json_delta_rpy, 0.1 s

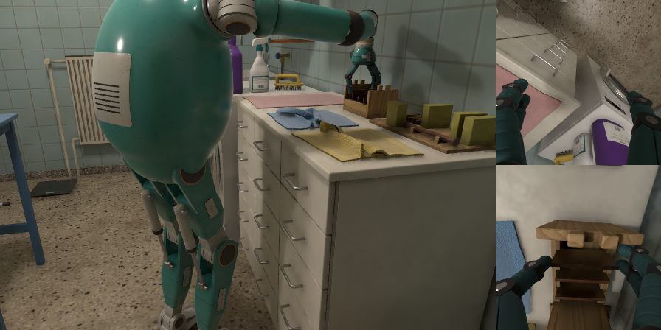R 592 -332 941, 1 0 -100, 86 -50 1, 87, tips 0 -44 145, 12 61 147, -12 60 147. L 400 272 1030, 14 0 -99, 0 100 0, 126, tips 0 75 145, 12 -74 147, -12 -74 147. Base. Camera -716 -889 1133, 72 61 -34, 64 -77 -1

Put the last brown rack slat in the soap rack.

{"right": {"position": {"x": 0.0, "y": -0.1, "z": -2.1}, "grip": 0.58}}
